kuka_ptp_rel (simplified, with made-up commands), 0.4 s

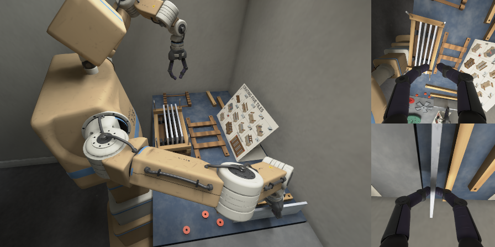R joints 90 44 -121 65 -46 -1 41, 534 -466 106, 33 -9 -94, 26 97 0, 3, tips 0 -11 145, 0 9 146. L joints 141 19 -123 99 -70 44 -15, 385 205 392, 0 0 -100, 100 3 0, 14, tips 0 16 146, 0 -15 146. Torso joints 584. Base. Camera 85 -578 821, 30 67 -68, 92 -39 2

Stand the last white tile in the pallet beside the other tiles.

R: PTP_REL {A1 7.95, A2 1.83, A3 -1.16, A4 5.08, A5 -5.60, A6 1.03, A7 1.68}
R: GRIP(0.0)
L: PTP_REL {A1 -0.09, A2 0.10, A3 0.01, A4 0.14, A5 0.06, A6 -0.14, A7 0.08}
L: GRIP(13.9)
